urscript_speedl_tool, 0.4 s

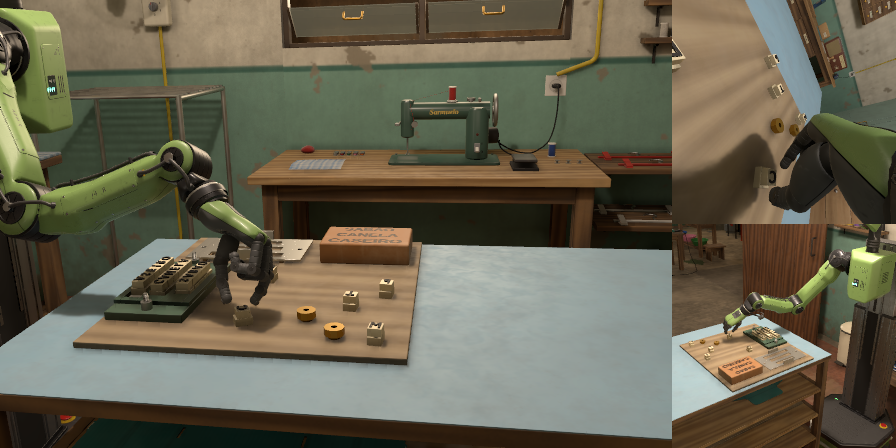R -149 354 880, -8 87 -49, 99 0 -17, 15, tips 14 26 125, 15 68 125, 6 44 74, -10 40 66. Base. Camera 407, -1 27 96, 100 3 0

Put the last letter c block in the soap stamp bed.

speedl(in_tool([0.004, 0.002, 0.007, -0.30, -0.39, -0.42]), a=5)
rq_move(215)
set_thumb([0.000, 0.000, 0.000])
set_index([0.000, 0.000, 0.000])
set_middle([0.000, 0.000, 0.000])
set_ring([0.000, 0.000, 0.000])
set_base([0.000, 0.000, 0.000])
